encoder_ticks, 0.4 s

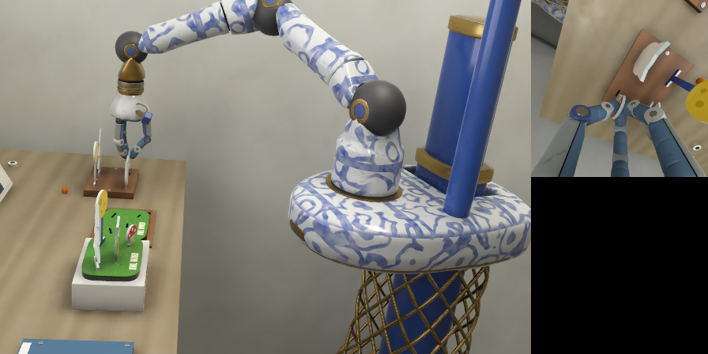R joints -105 -63 -126 75 -52 67 3, 457 -407 71, 0 -1 -100, 94 -33 0, 0, tips 0 -9 146, 5 5 146, -5 5 145. Torso joints 536. Camera 815 1052 622, -42 -83 -36, -91 41 11
848,1329,614,2905,1452,2808,2084,0,0,-9,146,5,5,146,-5,5,145,536

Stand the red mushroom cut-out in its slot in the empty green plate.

849,1435,659,2994,1504,2835,2211,39,0,21,124,-27,-16,113,26,-15,113,536
